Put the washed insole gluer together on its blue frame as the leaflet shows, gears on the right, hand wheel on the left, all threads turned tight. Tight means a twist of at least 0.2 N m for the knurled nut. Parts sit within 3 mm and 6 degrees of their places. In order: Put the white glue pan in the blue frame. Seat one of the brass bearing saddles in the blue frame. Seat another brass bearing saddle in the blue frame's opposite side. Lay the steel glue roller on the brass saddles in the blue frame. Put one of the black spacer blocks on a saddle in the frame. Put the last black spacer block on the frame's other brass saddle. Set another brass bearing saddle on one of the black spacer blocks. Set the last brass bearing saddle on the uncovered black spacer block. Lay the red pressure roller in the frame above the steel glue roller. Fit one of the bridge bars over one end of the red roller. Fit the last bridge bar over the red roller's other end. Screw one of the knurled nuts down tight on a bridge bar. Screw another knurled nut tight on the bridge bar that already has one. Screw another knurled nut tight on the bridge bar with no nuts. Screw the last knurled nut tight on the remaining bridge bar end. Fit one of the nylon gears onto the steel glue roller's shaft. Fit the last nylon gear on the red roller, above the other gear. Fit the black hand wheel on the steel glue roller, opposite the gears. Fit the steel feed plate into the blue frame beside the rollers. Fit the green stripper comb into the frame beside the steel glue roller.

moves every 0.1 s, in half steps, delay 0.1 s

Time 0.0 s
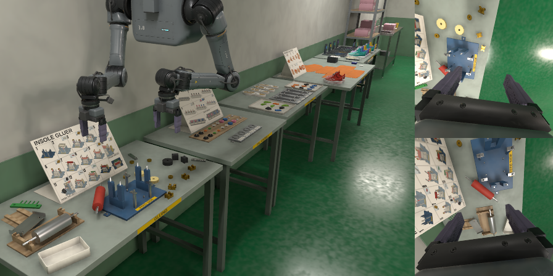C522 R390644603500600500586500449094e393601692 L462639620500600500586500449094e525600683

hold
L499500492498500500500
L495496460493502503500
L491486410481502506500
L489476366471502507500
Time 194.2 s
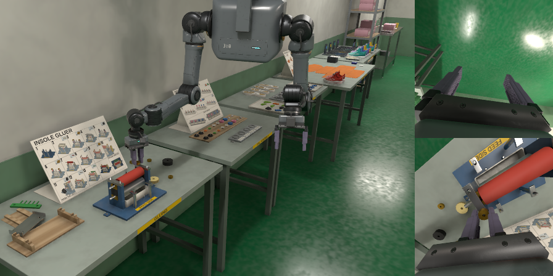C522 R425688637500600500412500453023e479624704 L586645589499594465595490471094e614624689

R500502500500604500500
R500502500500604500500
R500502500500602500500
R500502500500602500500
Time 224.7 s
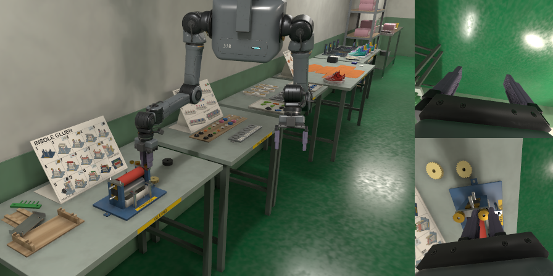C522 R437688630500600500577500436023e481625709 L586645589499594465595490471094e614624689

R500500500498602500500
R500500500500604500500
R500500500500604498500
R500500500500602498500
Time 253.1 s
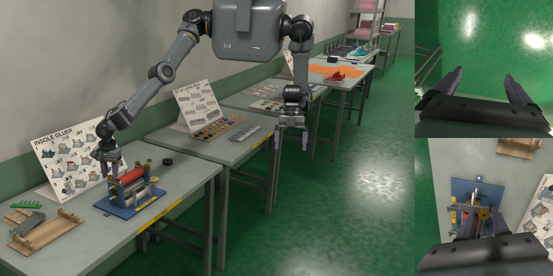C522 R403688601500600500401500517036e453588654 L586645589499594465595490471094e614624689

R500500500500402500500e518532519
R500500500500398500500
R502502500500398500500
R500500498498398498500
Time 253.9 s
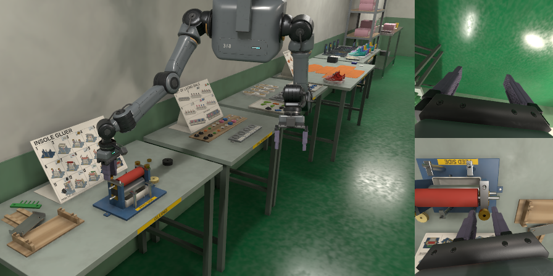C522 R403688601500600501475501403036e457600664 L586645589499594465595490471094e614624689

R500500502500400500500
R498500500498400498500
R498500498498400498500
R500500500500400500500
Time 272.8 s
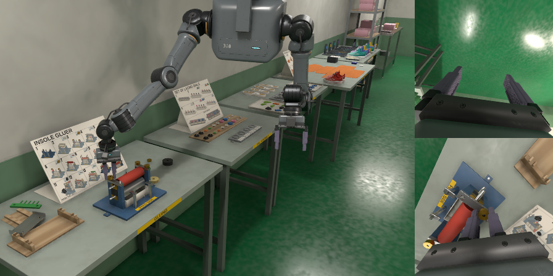C522 R403688601500600500402500481023e455592656 L586645589499594465595490471094e614624689

hold
R499498496500492500500
R500498498500456500500
R498500500500418500500
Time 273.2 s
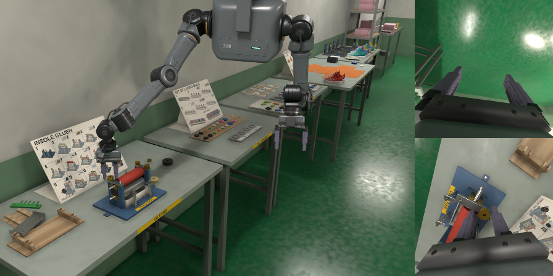C522 R403688601500600500403500478036e455593656 L586645589499594465595490471094e614624689

R502502502500400500500
R500500500500398500500
R500500500500398498500
R498500500500398498500
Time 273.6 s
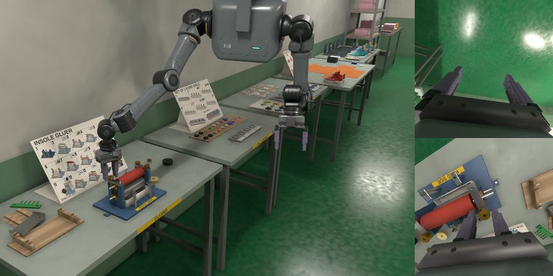C522 R404688601500600500444500417036e457599662 L586645589499594465595490471094e614624689

R500500500500400500500
R500500500500400500500
R500500500500400498500
R498500500498400498500
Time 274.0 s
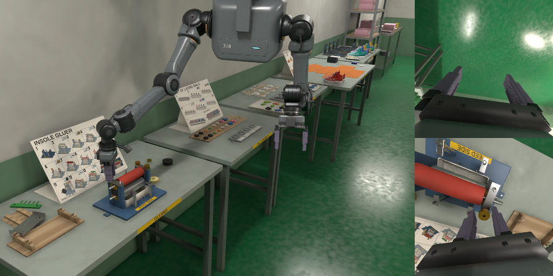C522 R403688601500600501519501402036e455603667 L586645589499594465595490471094e614624689

R500500500498398500500
R502500500500400500500
R500500500500400498500
R498500498500400498500
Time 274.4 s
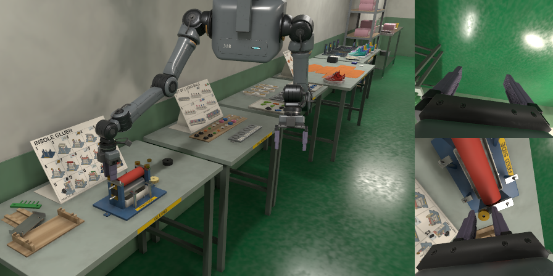C522 R404688601500600501583500444036e452604672 L586645589499594465595491471094e614624689

R498500500500400500500
R500500500498398498500
R500500500500400498500
R500500500500400500500
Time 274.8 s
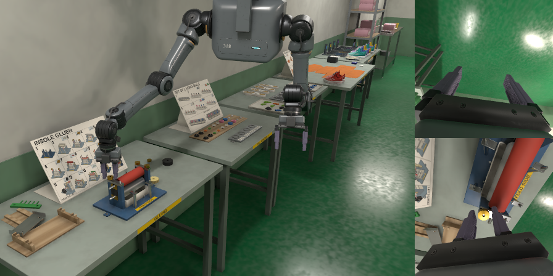C522 R403688601500600500598500520036e446601672 L586645589499594465595491471094e614624689

R502498498500398500500
R500500502500400498500
R498500500500400498500
R500500500500400498500
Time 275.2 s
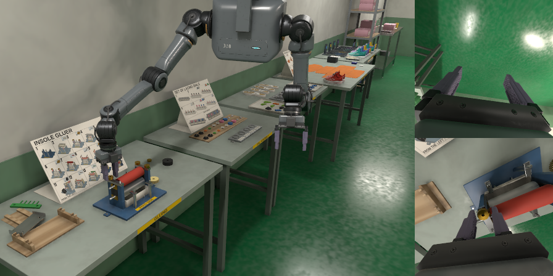C522 R403688601500600500556500583036e440595670 L586645589499594465595490471094e614624689

R500498500500400500500
R500500500500406500500
R500500500500442500500
hold
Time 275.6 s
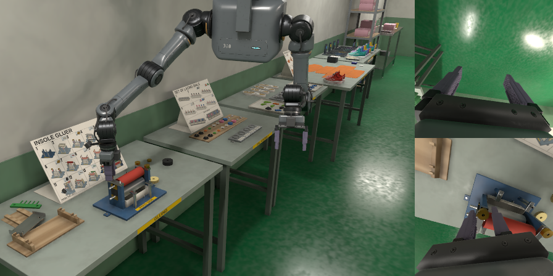C522 R403688601500600500487500599036e438590666 L586645589499594465595490471094e614624689

hold
R500500500500500498474
hold
hold
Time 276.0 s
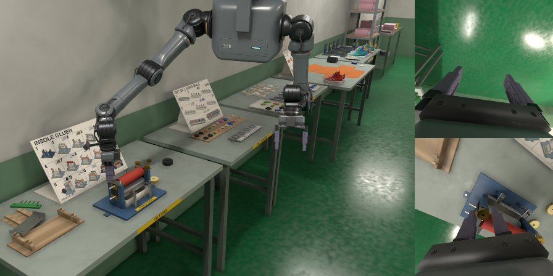C522 R403688601501600500484500599035e437590666 L586645589499594465595490471094e614624689

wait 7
R500502502
hold
hold
R502502502500546500500
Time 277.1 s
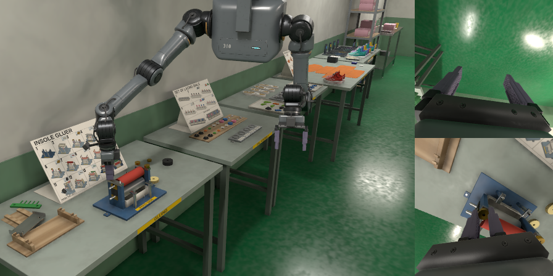C522 R403688601501600500484500599023e438590666 L586645589499594465595490471094e614624689

R502502502500592502500
R502502502502604500500
R500502502500606500500e517530517
R500502502500606500500
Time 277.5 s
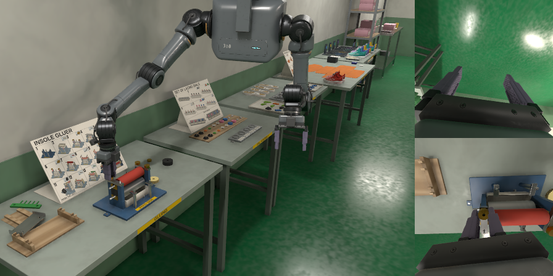C522 R403688601500600500555500583023e440595670 L586645589499594465595491471094e614624689

R501502504500606500500
R503502504500608500500
R503502504502608500500
R503502504502606498500
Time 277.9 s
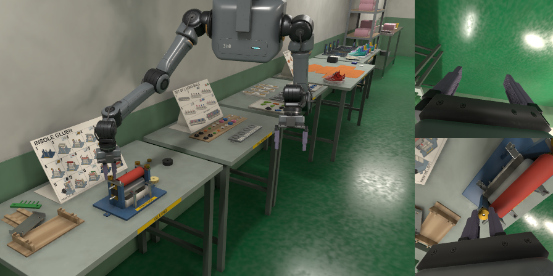C522 R403688601500600500599500517023e446601672 L586645589499594465595490471094e614624689

R503502504500606498500
R503502504500606500500
R503502504502606500500
R503504504502608498500
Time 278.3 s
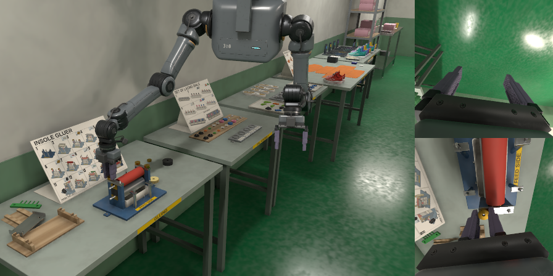C522 R403688601499600500580500441023e451604672 L586645589499594465595490471094e614624689

R503504504500608498500
R503504504500606500500
R503504504500606500500
R503504504500608498500
